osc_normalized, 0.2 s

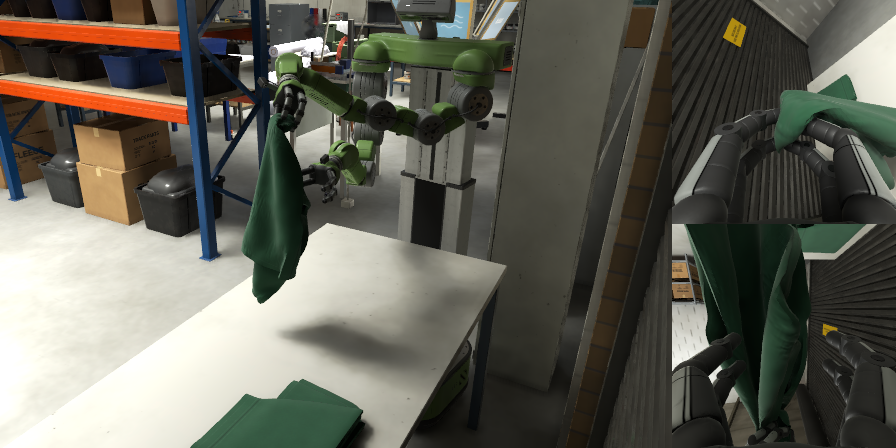R 666 13 1166, 96 24 -15, -25 97 0, 95, tips 18 -55 147, 18 55 147, -18 55 147, -18 -55 147. L 739 21 1377, 68 63 -37, 7 -56 -83, 1, tips 18 10 144, 18 -7 144, -18 -9 144, -18 6 142. Base. Camera 1730 977 1702, -71 -57 -41, -63 78 1

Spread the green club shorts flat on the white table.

[0.079, 0.022, -0.001, 0.000, 0.000, 0.000, -0.52, 0.000, 0.000, 0.000, 0.000, 0.000, 0.000, 0.000, 0.000, 0.000, 0.000, 0.000, 0.000, 0.000, 0.000, 0.000, 0.000, 0.000, 0.000, 1.00, 0.000, 0.000, 0.000, 0.000, 0.000, 0.000, 0.000, 0.000, 0.000, 0.000, 0.000, 0.000, 0.000, 0.000, 0.000]
